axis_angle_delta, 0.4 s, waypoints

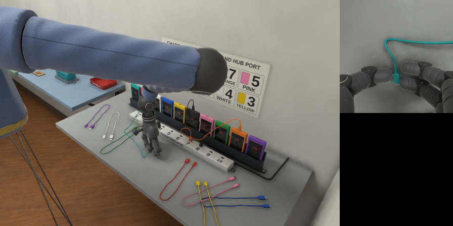R 608 -241 857, 3 -9 -100, 29 95 -7, 12, tips 0 -18 158, 15 16 160, -15 16 160. Base. Camera 39 -950 1661, 58 61 -54, 73 -69 1

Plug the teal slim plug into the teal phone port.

position: -0.2 0.0 -0.2; rotation: -0.42 -0.35 0.84 5.5; gripper: 0.6; thumb: 0.0 0.0 0.1; index: 0.0 -0.8 0.0; middle: 0.0 -0.1 0.0
base: 0.0 0.0 0.0
